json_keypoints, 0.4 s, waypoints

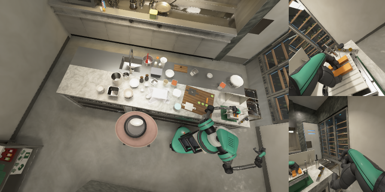R 458 -355 320, 51 66 -55, 84 -25 48, 27, tips 17 18 107, 16 76 108, 6 44 74, -10 40 66, -22 39 60. L 662 80 146, 14 -10 -98, -81 56 -18, 22, tips 14 -28 124, 24 -64 125, 6 -65 125, -10 -43 56, -22 -42 51. Base. Camera -873 415 1925, 22 30 -93, 88 -48 5
{"right": {"points": [396.4, -434.4, 386.0, 437.9, -349.0, 308.8, 477.4, -360.9, 331.4], "thumb": [16.7, 17.8, 106.6], "index": [16.2, 75.8, 107.8], "middle": [6.0, 43.9, 73.9], "ring": [-10.0, 40.0, 66.2], "little": [-21.6, 39.2, 59.6]}, "left": {"points": [644.8, 92.7, 263.8, 645.0, 91.9, 142.0, 678.8, 68.5, 149.4], "thumb": [14.1, -27.5, 124.2], "index": [24.2, -63.9, 125.4], "middle": [6.4, -64.9, 125.2], "ring": [-10.2, -43.1, 56.0], "little": [-21.9, -41.6, 50.6]}, "base": [0.0, 0.0, 0.000]}

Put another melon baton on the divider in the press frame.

{"right": {"points": [396.2, -434.2, 385.9, 437.9, -349.3, 308.4, 477.0, -360.9, 330.8], "thumb": [17.3, 17.4, 106.4], "index": [16.1, 75.9, 107.8], "middle": [6.0, 43.7, 73.4], "ring": [-10.0, 40.0, 66.3], "little": [-21.4, 39.2, 59.6]}, "left": {"points": [645.0, 92.8, 284.3, 644.9, 92.3, 162.4, 679.2, 68.3, 169.9], "thumb": [14.2, -27.6, 123.8], "index": [24.1, -64.1, 125.1], "middle": [6.3, -65.1, 124.8], "ring": [-9.7, -41.8, 56.4], "little": [-21.2, -40.8, 51.1]}}
